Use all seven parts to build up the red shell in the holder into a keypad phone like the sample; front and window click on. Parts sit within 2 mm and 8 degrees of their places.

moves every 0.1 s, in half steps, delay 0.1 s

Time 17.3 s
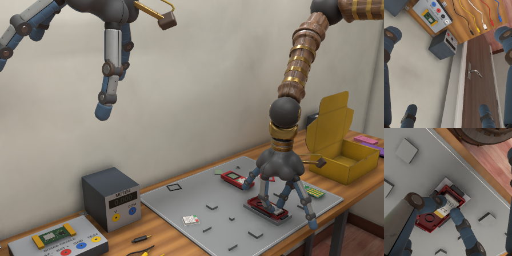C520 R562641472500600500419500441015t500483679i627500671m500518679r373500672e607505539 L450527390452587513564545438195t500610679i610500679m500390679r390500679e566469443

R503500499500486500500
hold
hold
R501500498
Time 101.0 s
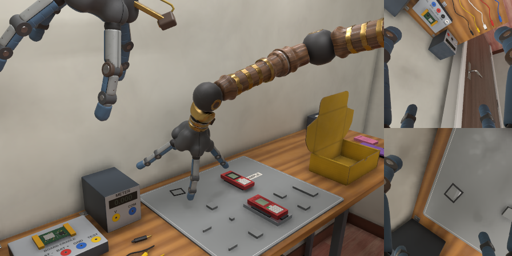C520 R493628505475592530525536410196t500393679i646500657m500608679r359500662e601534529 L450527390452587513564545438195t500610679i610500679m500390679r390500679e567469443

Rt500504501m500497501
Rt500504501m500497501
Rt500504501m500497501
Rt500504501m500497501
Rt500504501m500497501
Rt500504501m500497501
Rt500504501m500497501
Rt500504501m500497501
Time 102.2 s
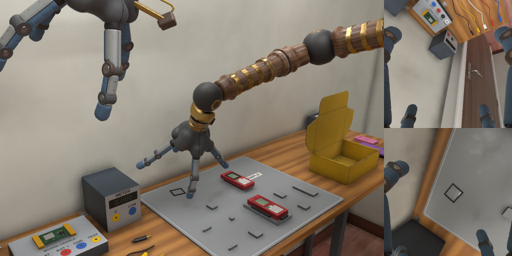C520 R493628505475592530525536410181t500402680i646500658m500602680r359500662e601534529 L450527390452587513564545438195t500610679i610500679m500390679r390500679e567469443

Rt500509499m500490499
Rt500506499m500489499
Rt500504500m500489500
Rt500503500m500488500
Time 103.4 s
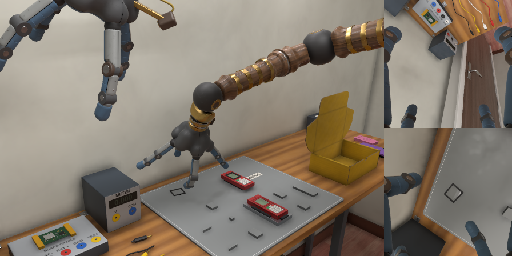C520 R493628505475592530525536410114t500428679i646500658m500562679r359500662e601534529 L450527390452587513564545438195t500610679i610500679m500390679r390500679e567469443

Rt500512500m500488500
Rt500512500m500488500
Rt500512500m500488500
Rt500512500m500488500
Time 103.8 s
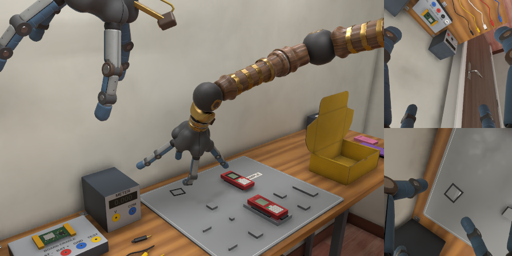C520 R493628505475592530525536410086t500442679i646500658m500548679r359500662e601534529 L450527390452587513564545438195t500610679i610500679m500390679r390500679e567469443

Rt500512500m500488500
Rt500512500m500487500
Rt500512500m500487500
Rt500512500m500494500
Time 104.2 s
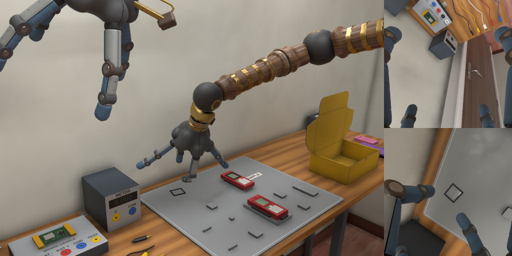C520 R493628505475592530525536410057t500457679i646500658m500534679r359500662e601534529 L450527390452587513564545438195t500610679i610500679m500390679r390500679e567469443

Rt500512500m500495499
Rt500501500m500496499r495500495
Rt500501499i497500502m500494498r497500497
Rt500504500i500501500m500499500r495500495
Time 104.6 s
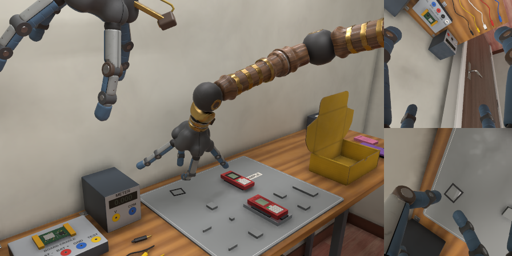C520 R493628505475592530525536410036t500470679i646500658m500526679r359500662e601534529 L450527390452587513564545438195t500610679i610500679m500390679r390500679e567469443

Rt500504499i499500500m500498499r495500496
Rt500503499i496500503r497500497
Rt500503500i501500499m500501501r494500495
Rt500502500i501500499m500498500r496500497
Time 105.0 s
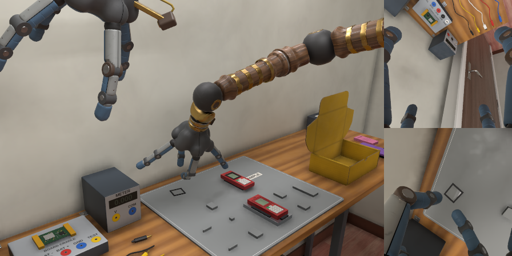C520 R493628505475592530525536410031t500473678i643500659m500523678r359500662e601534529 L450527390452587513564545438195t500610679i610500679m500390679r390500679e567469443

Ri498500502m500498499r498500498
Ri502500499m500501500r497500497
Rt500501501
hold
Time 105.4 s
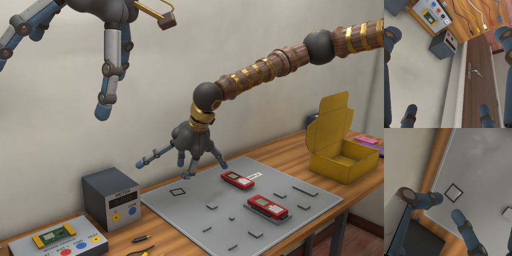C520 R493628505475592530525536410028t500475678i643500660m500522678r357500660e601534529 L450527390452587513564545438195t500610679i610500679m500390679r390500679e567469443

R501498498m500502501
hold
R501500498498500499500
hold
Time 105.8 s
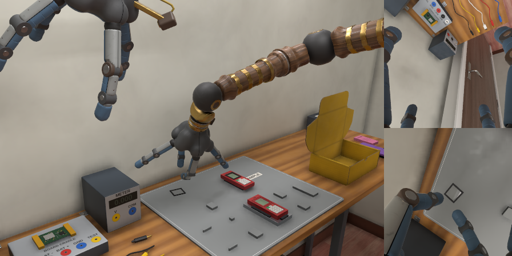C520 R493628505475592530525536410030t500476679i646500657m500524679r354500658e601534528 L450527390452587513564545438195t500610679i610500679m500390679r390500679e567469443

R501500498
R501500498499498497500
R501500498
R501500498
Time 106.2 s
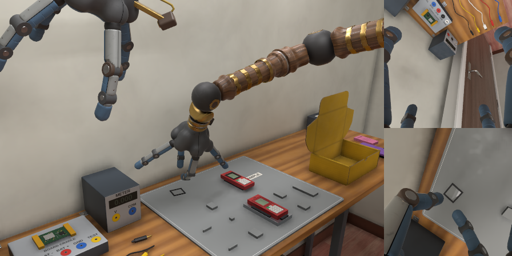C520 R493629505476593528526534410030t500476679i646500657m500525679r354500658e600534528 L450527390452587513564545438195t500610679i610500679m500390679r390500679e567469443

R501502498498498499500
R500502500497498497500
R500502500
R501504498499500497500
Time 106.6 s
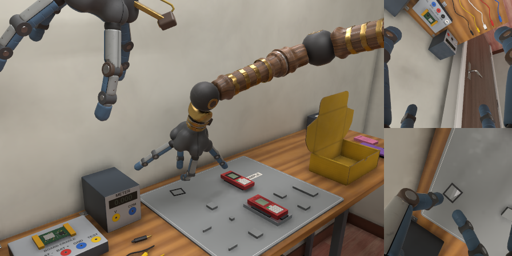C520 R492629505477594527527532409030t500476679i646500657m500525679r354500658e600534528 L450527390452587513564545438195t500610679i610500679m500390679r390500679e567469443

R501504498497498497500
R500504500497498497500
R500504500497498497500
R501506498497498497500
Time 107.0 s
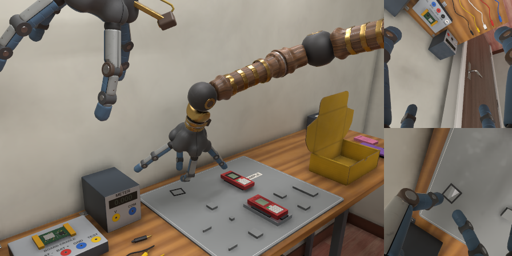C520 R492631505479595525528530409030t500476679i646500657m500525679r354500658e600535527 L450527390452587513564545438195t500610679i610500679m500390679r390500679e567469443

R499506497495498496500
R498506499495498496500
R497506501495498496500
R498506499495498496500
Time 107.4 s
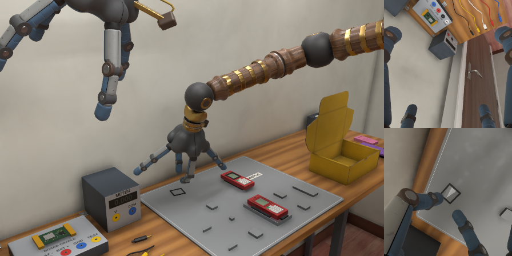C520 R492633505482596521531526409030t500476679i646500657m500525679r354500658e599536526 L450527390452587513564545438195t500610679i610500679m500390679r390500679e567469443

R500506500495498496500
R500506500495498496500
R497508501495498496500
R497508501496496494500
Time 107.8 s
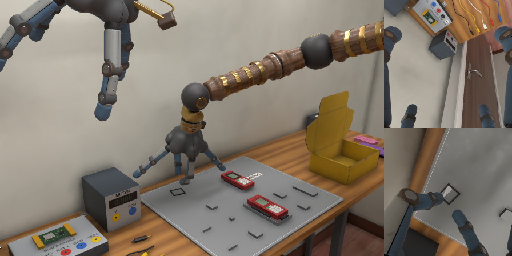C520 R491635506485597517533521408030t500476679i646500657m500525679r354500658e598537525 L450527390452587513564545438195t500610679i610500679m500390679r390500679e567469443

R497508501496496494500
R498508499495498496500
R498508499493498495500
R500508500494496494500
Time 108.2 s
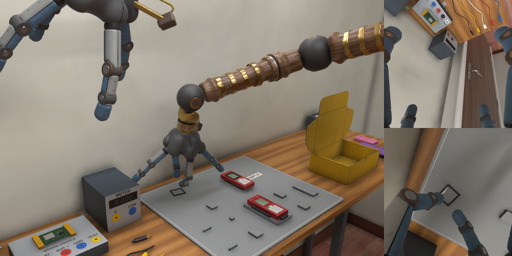C520 R491637506488598513536517408030t500476679i646500657m500525679r354500658e596538523 L450527390452587513564545438195t500610679i610500679m500390679r390500679e567469443

R500510500496496494500
R498510499496498494500
R497508501493498495500
R497506501495496496500
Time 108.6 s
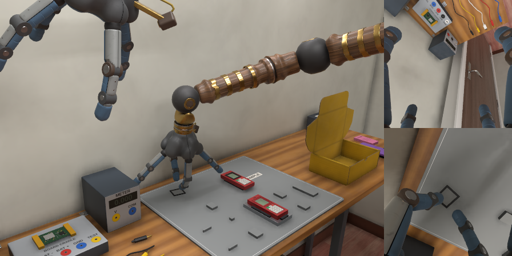C520 R490640506493599508539510409030t500476679i646500657m500525679r354500658e594539520 L450527390452587513564545438195t500610679i610500679m500390679r390500679e567469443

R498508499495496496500
R498508499496498494500
R499506502496498494500
R500504500497498497500
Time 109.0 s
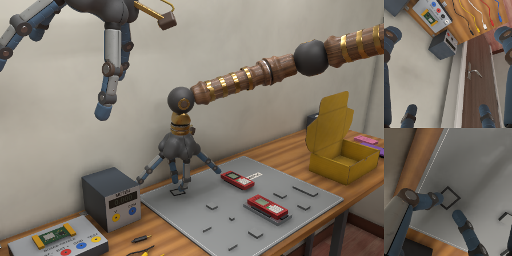C520 R489642507497600503542504409030t500476679i646500657m500525679r354500658e592540517 L450527390452587513564545438195t500610679i610500679m500390679r390500679e567469443

R501504498497498497500
R501504498
R500504500499500497500
hold
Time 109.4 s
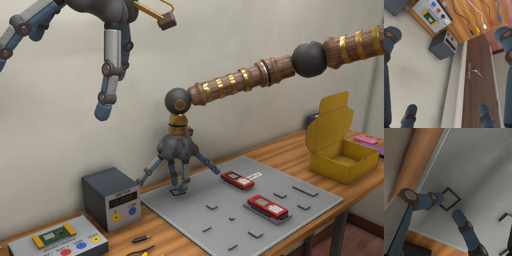C520 R489643507499600501543501410030t500476679i646500657m500525679r354500658e590541515 L450527390452587513564545438195t500610679i610500679m500390679r390500679e567469443

R501500498498500499500
hold
hold
hold
R503504499
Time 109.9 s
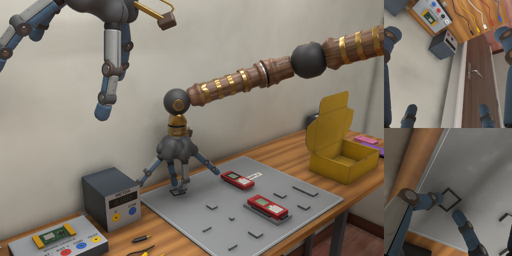C520 R489644507500600500543500410030t500476679i646500657m500525679r354500658e589542513 L450527390452587513564545438195t500610679i610500679m500390679r390500679e567469443

R503510499
R503512499
R502506501
R503502499
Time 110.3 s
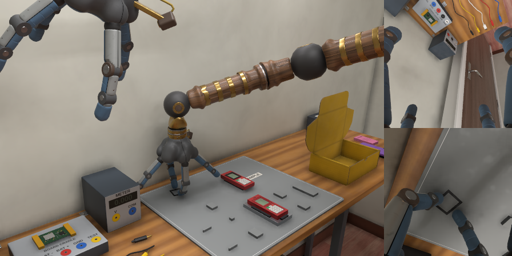C520 R489646507500600500543500410030t500476679i646500657m500525679r354500658e589543512 L450527390452587513564545438195t500610679i610500679m500390679r390500679e567469443

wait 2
Rt500506500m500495500
hold
Rt500506499m500495500
Rt500505499m500494500
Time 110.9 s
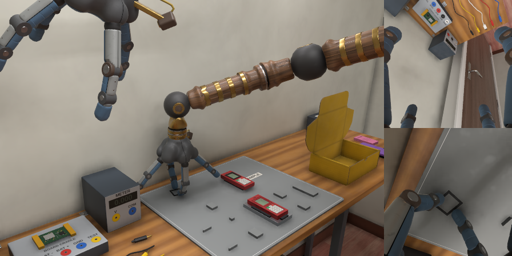C520 R489646507500600500543500410024t500479680i646500657m500522679r354500658e589543512 L450527390452587514564545438195t500610679i610500679m500390679r390500679e567469443

Rt500503498i499500501m500496498r501500501
Rt500503499i496500503m500496498r505500504
Ri495500504r508500506
Ri495500505r508500506
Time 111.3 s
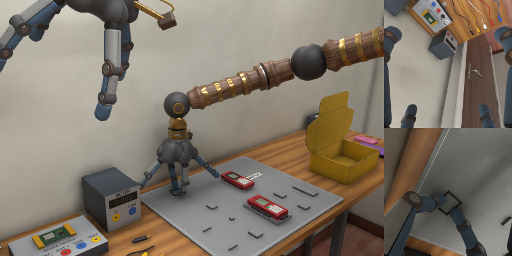C520 R489646507500600500543500410019t500481679i645500658m500520679r355500659e589543512 L450527390452587514564545438195t500610679i610500679m500390679r390500679e567469443

Ri493500505r506500504
hold
Rt500503498i495500504r503500502
hold
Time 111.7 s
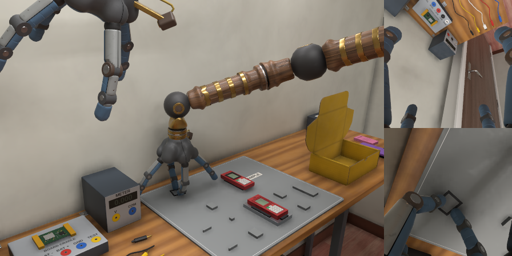C520 R489646507500600500543500410019t500482679i636500665m500520679r364500665e589543512 L450527390452587513564545438195t500610679i610500679m500390679r390500679e567469443

hold
hold
R501496498
hold
R503494499e492494493
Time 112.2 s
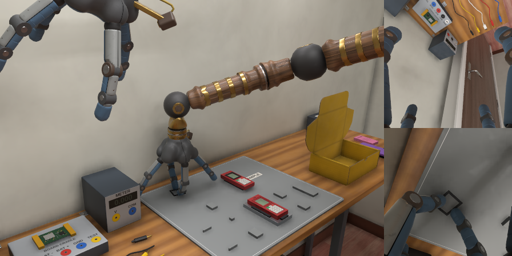C520 R489646507500600500543500410019t500481679i635500667m500520679r365500666e589543512 L450527390452587513564545438195t500610679i610500679m500390679r390500679e567469443

R505478498500502500500e495486502
R504462499501506503500
R508460496504508512500
R513462494508510524500
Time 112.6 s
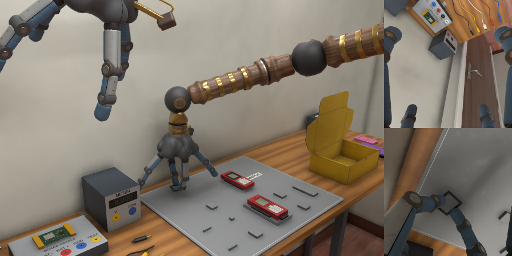C520 R489642507499600500541501409019t500481679i635500667m500520679r366500666e590540515 L450527390452587514564545438195t500610679i610500679m500390679r390500679e567469443

R517462495508512531500
R519462494508512532500
R524466492509512539500e574506554
R527470489509514546500e584512551
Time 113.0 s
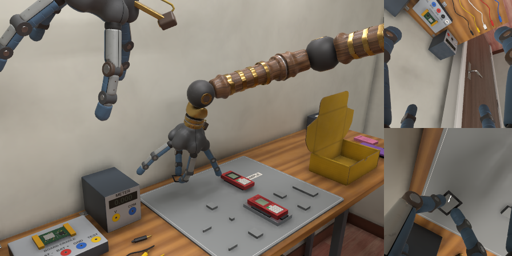C520 R492633506475596509529517406019t500481679i635500667m500520679r366500666e604539529 L450527390452587514564545438195t500610679i610500679m500390679r390500679e567469443

R531470485508514548500e577506545
R554456475497526537500e576512536
R585442465482540521500e585530528
R607448457471548511500e588548516
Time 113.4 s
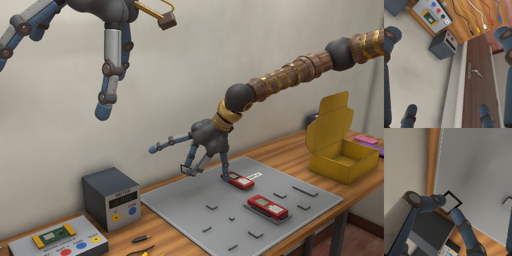C520 R501624502449584517506524403019t500481679i635500667m500520679r366500666e623541540 L450527390452587513564545438195t500610679i610500679m500390679r390500679e567469443

R615466456468552508500e588562504
R618484455466554505500e588572491
R619500453467554503500
R617520453468552499500
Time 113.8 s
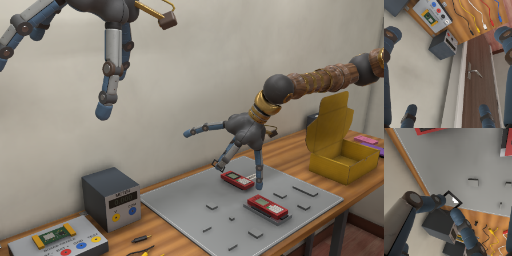C520 R523617494450585517471502404019t500481679i635500667m500520679r366500666e644554542 L450527390452587514564545438195t500610679i610500679m500390679r390500679e567469443

R614536456469550491500
R589548464470544466500
R563558474469534438500
R536560481472524435500
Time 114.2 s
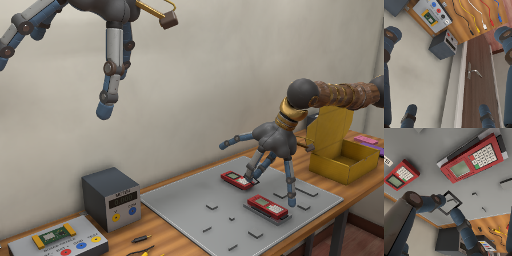C520 R549625485468594511434486426019t500481679i635500667m500520679r366500666e659570534 L450526390452587513564545438195t500610679i610500679m500390679r390500679e566469443

R519556488480518448500
R511546493490512469500
R508532496
R505516498
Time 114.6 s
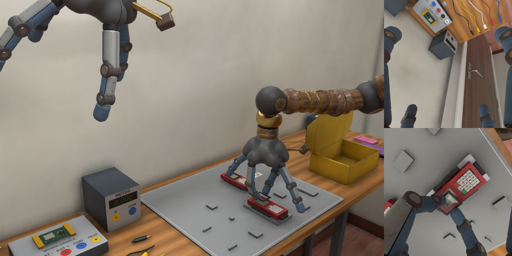C520 R553637483500600500424500436019t500481679i635500667m500520679r366500666e647574528 L449527390452587513564545438195t500610679i610500679m500390679r390500679e566469443

R503504497500500500500
hold
hold
hold
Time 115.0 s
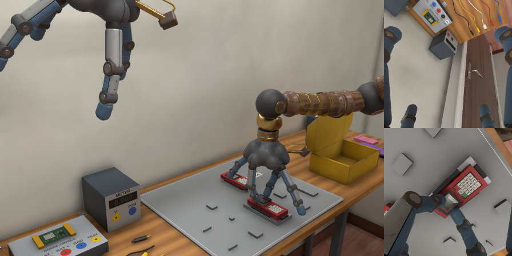C520 R554638483500600500423500436019t500481679i635500667m500520679r366500666e647575528 L450527390452587513564545438195t500610679i610500679m500390679r390500679e567469443

hold
R501500496
R501502496
R501502498
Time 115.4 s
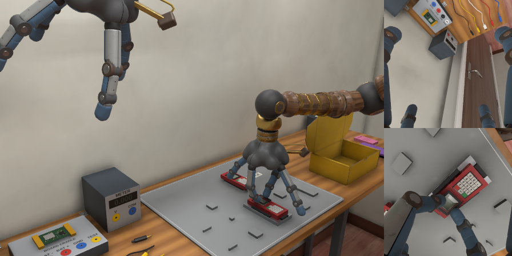C520 R554638483500600500424500436019t500481679i635500667m500520679r366500666e647575528 L450527390452587513564545438195t500610679i610500679m500390679r390500679e567469443

R501502498
R501502498
R501502498
hold
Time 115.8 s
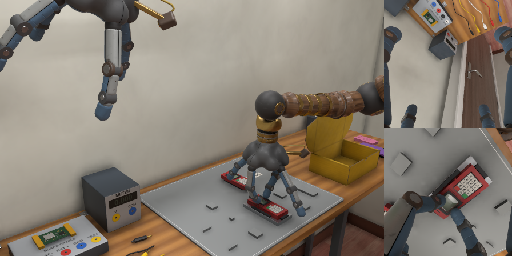C520 R554639483500600500424500436019t500481679i635500667m500520679r366500666e647575528 L450527390452587513564545438195t500610679i610500679m500390679r390500679e567469443

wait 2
Rt500502499i501500499m500497498r499500500
Rt500500499i505500496m500499498r495500497
Rt500496500i509500492m500502500r490500493
Rt500496500i510500492m500503500r490500492
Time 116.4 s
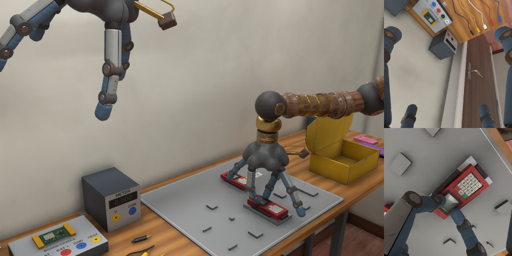C520 R554639483500600500424500436020t500481679i636500666m500520679r364500665e647575528 L450527390452587513564545438195t500610679i610500679m500390679r390500679e567469443

Rt500496501
Rt500498500
R501494496r497500497
R501488496
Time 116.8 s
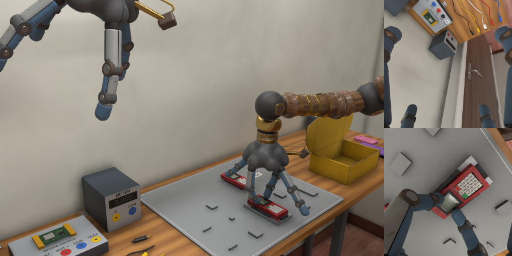C520 R553639483500600500424500436027t500477679i646500657m500523679r356500660e647575528 L450527390452587513564545438195t500610679i610500679m500390679r390500679e567469443

R501478498
R501468498e488486509
R501472496e488486509
R501486496
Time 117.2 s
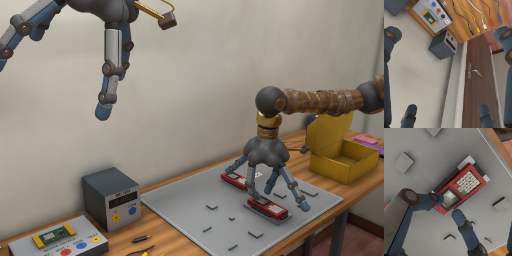C520 R554635483500600500423500436027t500477679i646500658m500523679r356500660e647573529 L450527390452587513564545438195t500610679i610500679m500390679r390500679e567469443

R501496498
hold
hold
R508502490t500494500m500506500
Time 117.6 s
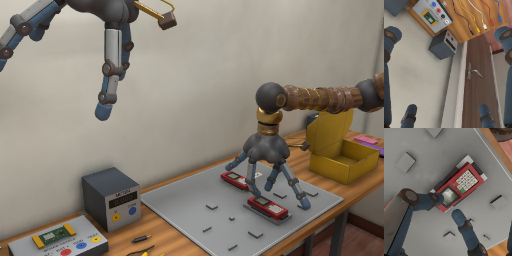C520 R554633483500600500424500436027t500477679i646500658m500523679r356500660e646573529 L450527390452587513564545438195t500610679i610500679m500390679r390500679e567469443

R516504480500502500500t500493500m500508500
R520508473
R521512471t500497500
R517516476
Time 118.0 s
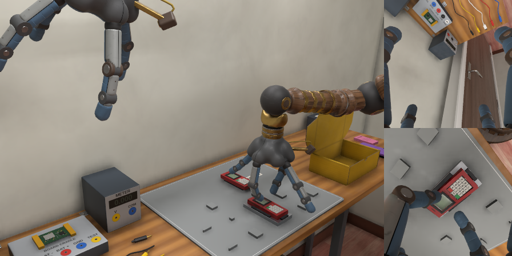C520 R556634479500600500423500436040t500470679i646500658m500529679r356500660e648574528 L450527390452587513564545438195t500610679i610500679m500390679r390500679e567469443

R512518485
R507518492
R503514497
R501508498
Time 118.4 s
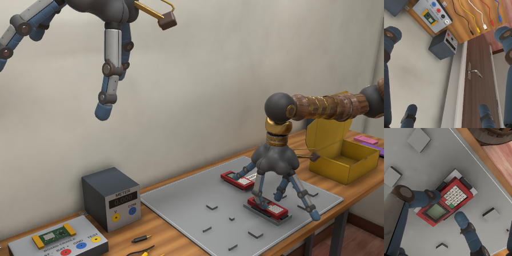C520 R559639476500600500423500436042t500469679i646500658m500531679r356500660e650577526 L450527390452587513564545438195t500610679i610500679m500390679r390500679e566469443

R501504498
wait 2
Rt500502500m500497500r498500498
R501500496t500505500m500495500
hold
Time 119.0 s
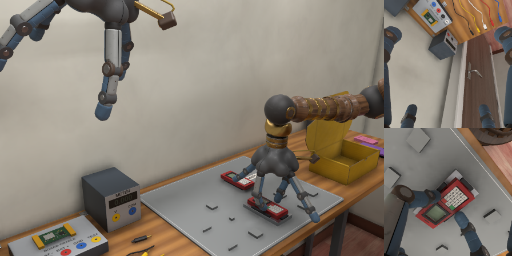C520 R559640476500600500423500436042t500470679i646500658m500531679r356500660e650577526 L450527390452587513564545438195t500610679i610500679m500390679r390500679e566469443

Rt500505500m500495500
Rt500505500m500494500
R501498498t500501499m500496498
Rt500502499i497500502m500496498r500500499
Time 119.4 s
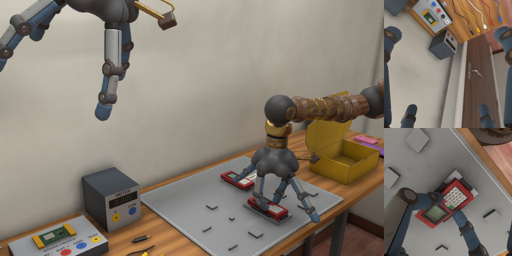C520 R559640476500600500423500436031t500475679i646500658m500526680r357500660e650577526 L450527390452587513564545438195t500610679i610500679m500390679r390500679e566469443

Ri496500504r501500501
Ri495500504m499496498r502500501
Ri493500506
hold
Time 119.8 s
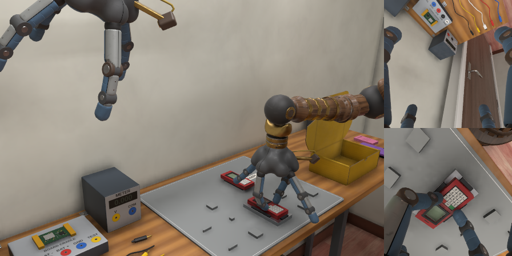C520 R559640476500600500423500436031t500475679i642500661m501526679r360500663e650577526 L450527390452587513564545438195t500610679i610500679m500390679r390500679e566469443

R501498498500498500500r505500503
R499498497500496500500
Ri501500499
hold
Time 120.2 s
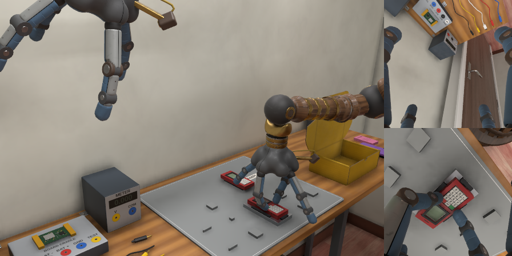C520 R559640476500600500424500435031t500475679i637500665m501525679r364500665e650577526 L450527390452587513564545438195t500610679i610500679m500390679r390500679e566469443

hold
R501502498t500505497i498500501m499492496r502500502
Rt500508496i494500504m499488494r505500503
R501504496t500507496i492500506m499490495r507500505
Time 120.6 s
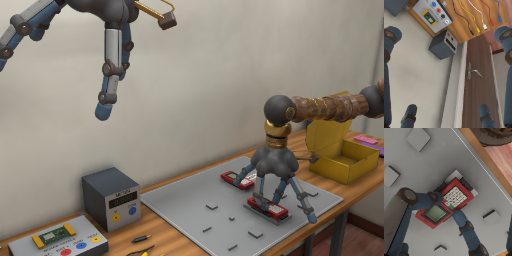C520 R559640476500600500424500435031t500475679i636500665m501525679r366500667e650577526 L450527390452587513564545438195t500610679i610500679m500390679r390500679e566469443

R501508496t500508496i492500505m499489494r508500505
R501510498t500506497i492500505m499491496r507500504
R501512498t500505498i497500502m499493497r505500503
R501514498t500506498i497500502m499491497r502500501
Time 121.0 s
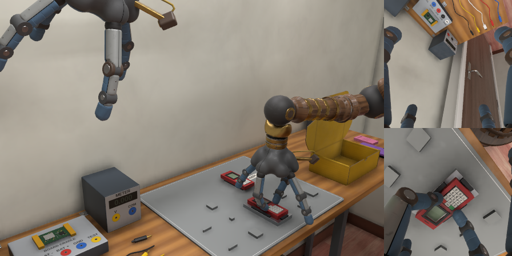C520 R559640476500600500424500435031t500475678i628500671m501525678r374500671e650577526 L450527390452587513564545438195t500610679i610500679m500390679r390500679e566469443

Rt500506497i497500501m499490496r502500501
Rt500507497i497500501m499489495r503500502
Rt500508497i496500502m499488495r505500503
R501514496i494500503r505500503
Ri493500503r505500502
